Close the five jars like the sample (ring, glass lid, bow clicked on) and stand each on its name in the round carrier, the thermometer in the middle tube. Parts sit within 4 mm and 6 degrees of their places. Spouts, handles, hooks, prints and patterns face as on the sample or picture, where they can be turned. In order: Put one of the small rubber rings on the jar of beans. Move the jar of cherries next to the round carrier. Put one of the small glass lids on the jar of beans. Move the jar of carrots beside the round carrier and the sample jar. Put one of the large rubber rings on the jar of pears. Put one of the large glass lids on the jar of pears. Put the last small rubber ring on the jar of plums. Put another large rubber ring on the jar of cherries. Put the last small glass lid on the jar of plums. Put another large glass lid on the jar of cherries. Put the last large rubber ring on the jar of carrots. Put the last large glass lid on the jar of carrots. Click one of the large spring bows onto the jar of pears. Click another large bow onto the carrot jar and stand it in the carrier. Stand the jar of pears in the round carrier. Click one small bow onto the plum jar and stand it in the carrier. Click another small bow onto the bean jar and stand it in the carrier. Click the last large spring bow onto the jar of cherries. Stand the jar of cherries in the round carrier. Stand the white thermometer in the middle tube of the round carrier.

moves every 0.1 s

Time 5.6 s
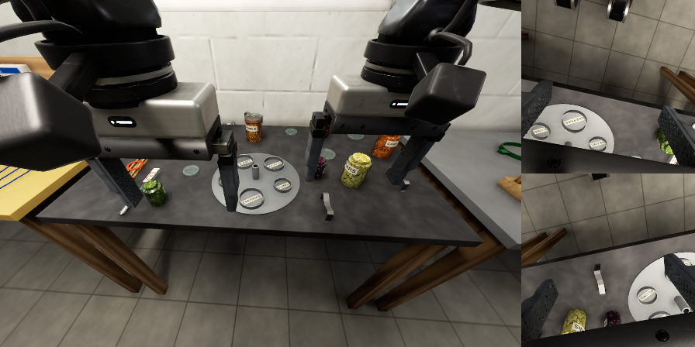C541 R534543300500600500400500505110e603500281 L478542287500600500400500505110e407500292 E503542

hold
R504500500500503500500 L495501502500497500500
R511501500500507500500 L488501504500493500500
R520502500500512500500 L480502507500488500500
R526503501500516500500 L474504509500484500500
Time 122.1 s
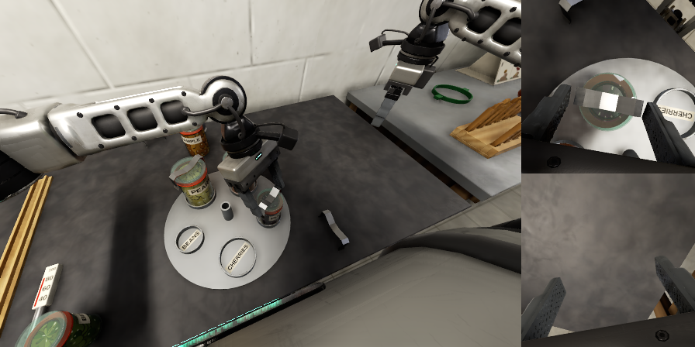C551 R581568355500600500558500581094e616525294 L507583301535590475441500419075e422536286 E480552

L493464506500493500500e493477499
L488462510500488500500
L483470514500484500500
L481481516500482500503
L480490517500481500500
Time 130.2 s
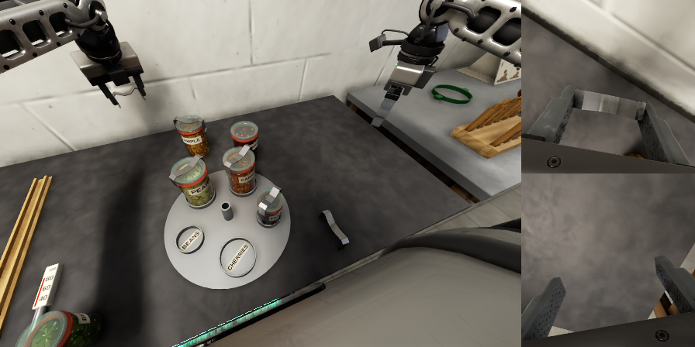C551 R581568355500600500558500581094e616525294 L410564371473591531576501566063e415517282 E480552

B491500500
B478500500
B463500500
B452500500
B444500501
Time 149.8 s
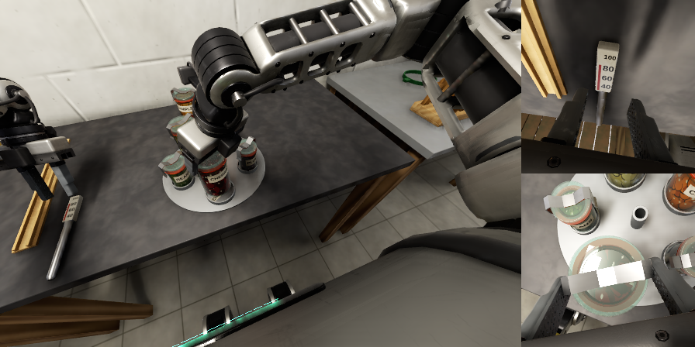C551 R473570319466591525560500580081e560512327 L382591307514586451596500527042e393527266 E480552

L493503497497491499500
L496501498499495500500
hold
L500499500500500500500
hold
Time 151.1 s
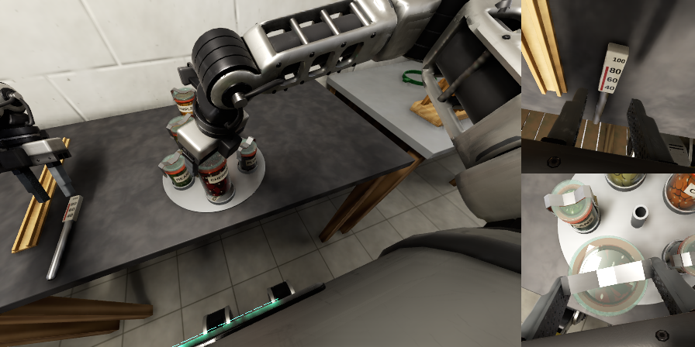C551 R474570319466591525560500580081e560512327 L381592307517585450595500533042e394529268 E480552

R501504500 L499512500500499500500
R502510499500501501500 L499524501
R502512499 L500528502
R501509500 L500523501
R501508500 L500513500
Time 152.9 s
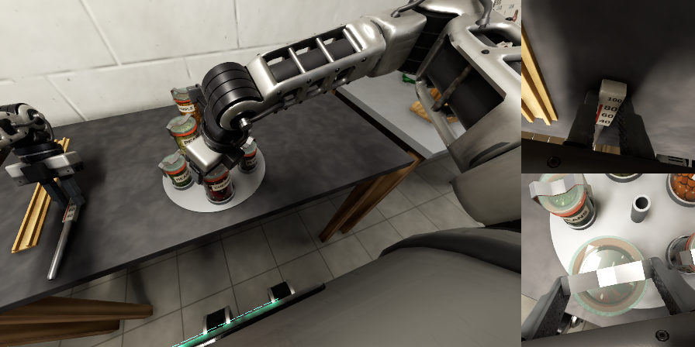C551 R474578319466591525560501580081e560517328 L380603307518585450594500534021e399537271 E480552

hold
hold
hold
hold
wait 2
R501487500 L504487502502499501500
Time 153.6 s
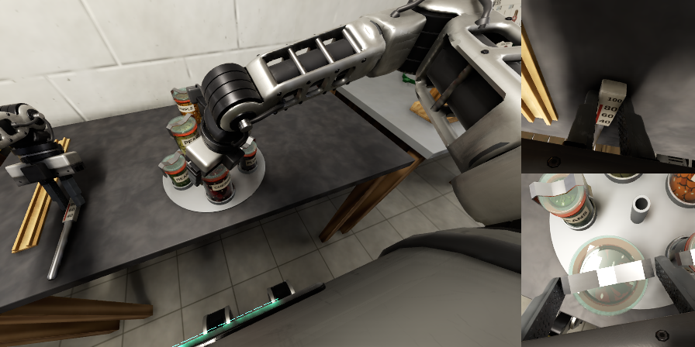C551 R474578319466590526560500580093e560517328 L380603307518585450594500534021e399537271 E480552

R505475502499500499500 L509475504504498502500
R518472506499500498500 L518467508508496503500
R531478511498500497500e533486491 L527465511512495504500
R543486515497500496500 L533462513515494506500
R549495517496500496500 L535462514516494507500
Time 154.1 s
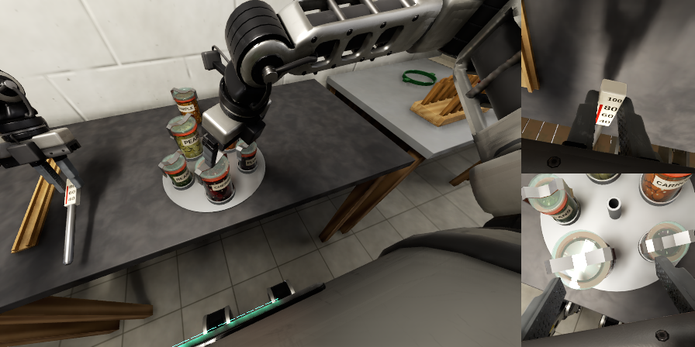C551 R486566323470592523560500580093e574511324 L391586312514594468591500541021e388521259 E480552

R552500518496500495500 L536463515516493507500e493472483
R553502518496500494500 L536464515515493507500
R553501518496500494500 L535463515515493508500
R552501518496500495500 L535463515515493509500
R552501519496500495500 L535462515515493509500
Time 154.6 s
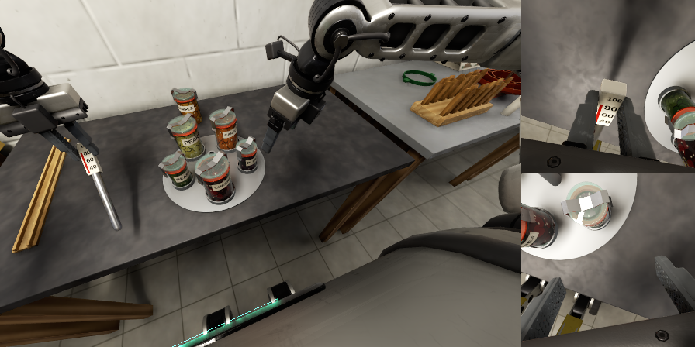C551 R515566333478596516560501580093e598516313 L410566320501600498585500552021e386508253 E480552

R552502519497500494500 L535462515515493509500
R552502518497500494500 L534462515514493510500
R553501518496500495500 L534461515514494510500
R553501518496500495500 L533461515514494511500
R552501518497500494500 L533461514514493511500e530469512
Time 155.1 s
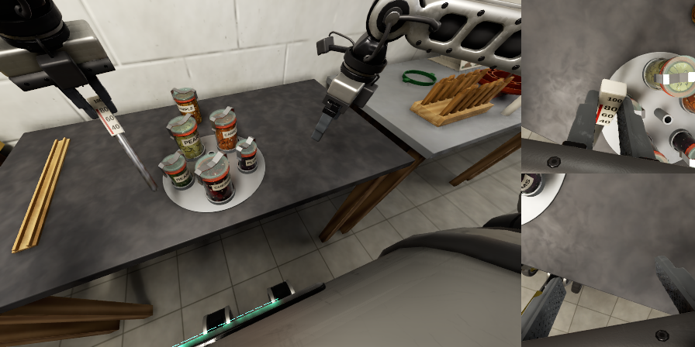C551 R544567343487599509560501580093e612522300 L429545328481595524578500562021e396494258 E480552

R552501518497500494500 L533462514514493512500
R552501519496500495500 L533463513513493512500
R552501519496500495500 L533470514513493512500
R551501518497500494500 L533479513513493512500
R542500514497500495500 L533495513512493513500
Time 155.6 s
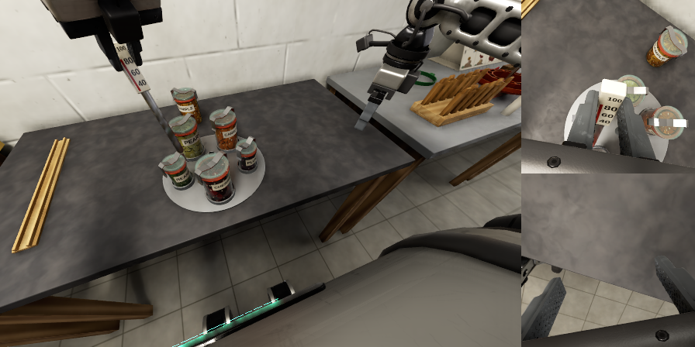C551 R569567352495600503560501580093e616524294 L445529335458581541570500571021e417481265 E480552

R531500511498500496500e500498498 L533510513512494513500
R518500507e500496499 L533524512512494513500
L532532511511494513500
L526531509508495511500
L518524506506497507500
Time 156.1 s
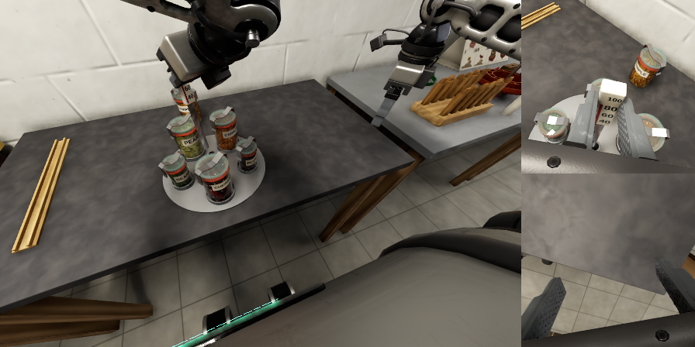C551 R581568355500600500560500580093e616523294 L463538342436558550561500579021e443485278 E480552

L509514503503498503500
L502505500501499501500
L500500500
hold
L500500500
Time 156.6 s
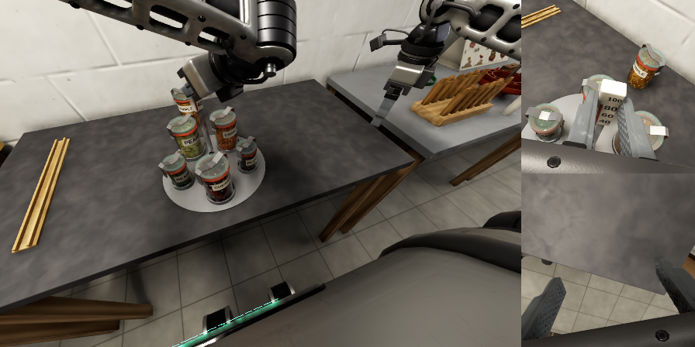C551 R581568355500600500560500580093e616523294 L466543343432553550559499581021e447487280 E480552

L500504500
L499509500
L499512501499501501500
L499512500
L500513500500500500500
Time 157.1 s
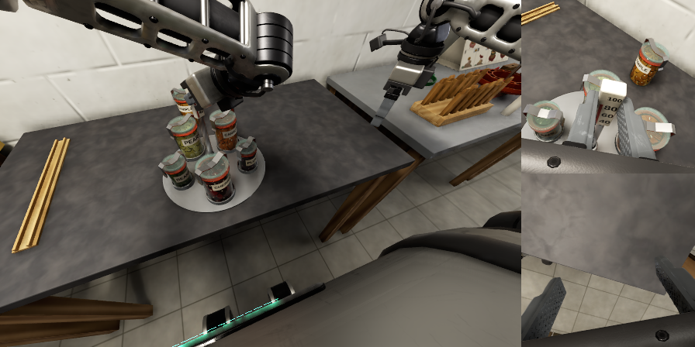C551 R581568355500600500560500580093e616523294 L466549343432553550560501580021e448489281 E480552

L500516500
L500518500
L500518500
L500517500
L500516500
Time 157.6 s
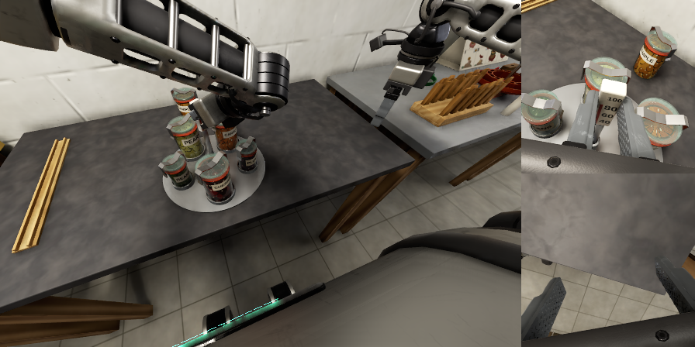C551 R581568355500600500560500580093e616523294 L466557343432553550559500580021e449494283 E480552

L500510500
L500504500
hold
hold
L500501500500500500523
hold
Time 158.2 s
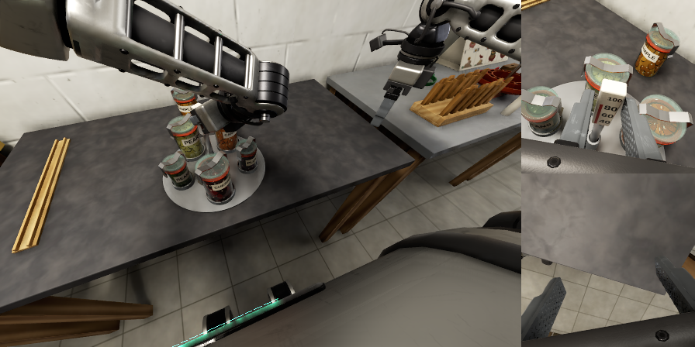C551 R581568355500600500560500580093e616523294 L466560343432553550559500581043e449495284 E480552

hold
hold
hold
hold
hold
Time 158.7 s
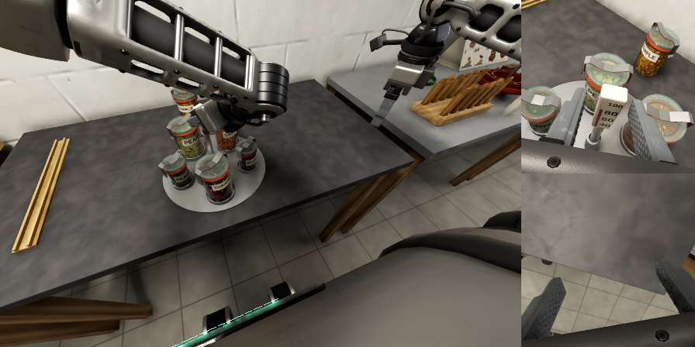C551 R581568355500600500560500580093e616523294 L466560343432553550559500581044e449496284 E480552

L507494495
L516487488
L523481480499500499500e512486492
L522480472498500498500
L506485464496500495500
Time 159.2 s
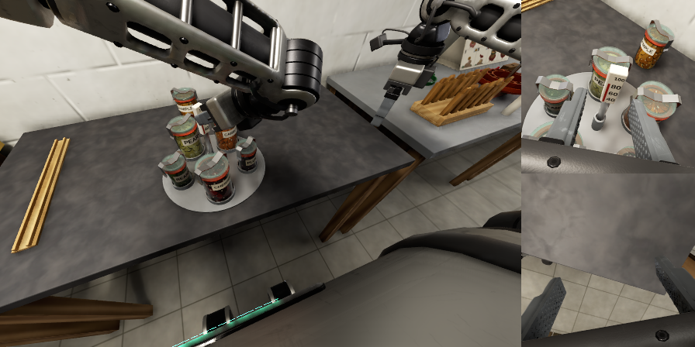C551 R581567355500600500560500580093e616523294 L474553335433555550560500580044e453490281 E480552

L487491459494500492500
L477495458492500490500
L476496457492499489500
L477497458492499489500
L478497460492500490500
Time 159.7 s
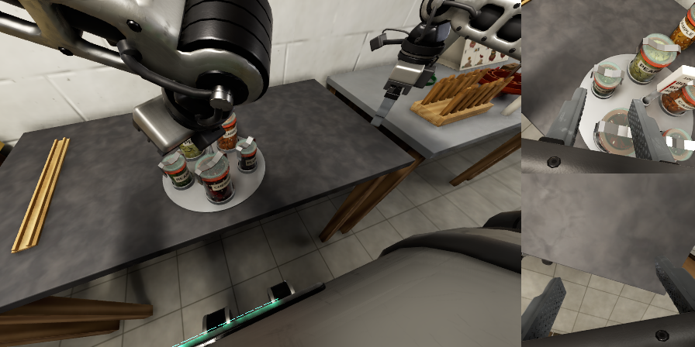C551 R581567355500600500560500580093e616523294 L464549310445573541560500580044e431482273 E480552

L481498468493500492500
L487499477495499495500
L493500488497499497500
hold
hold
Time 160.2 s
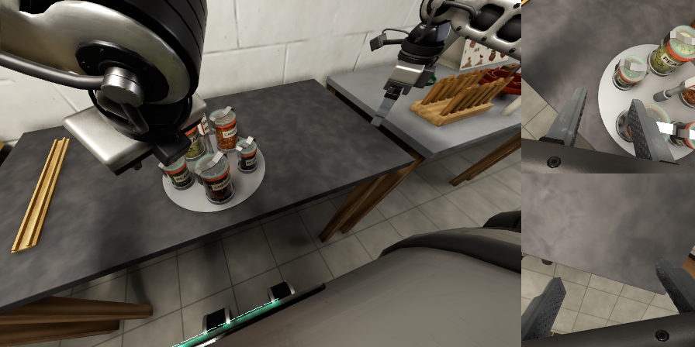C551 R581567355500600500560500580093e616523294 L459548302451579536560500580044e419481268 E480552

hold
L500500500
hold
hold
hold
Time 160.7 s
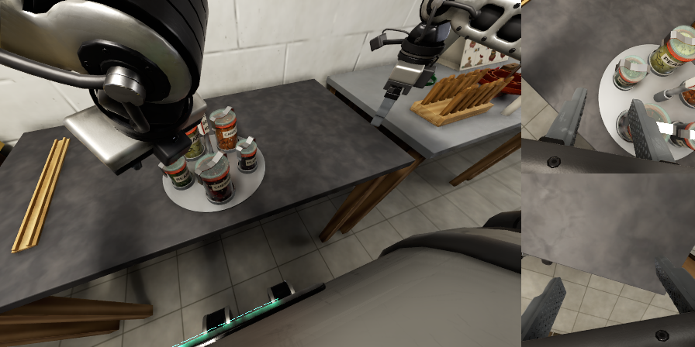C551 R581567355500600500560500580093e616523294 L459549302450579536559501580044e419481268 E480552

hold
hold
hold
hold
hold
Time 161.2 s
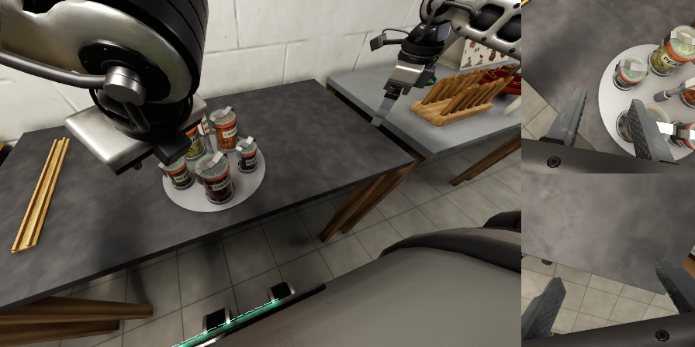C551 R581567355500600500560500580093e616523294 L459549302450579536559501580044e419481268 E480552

done
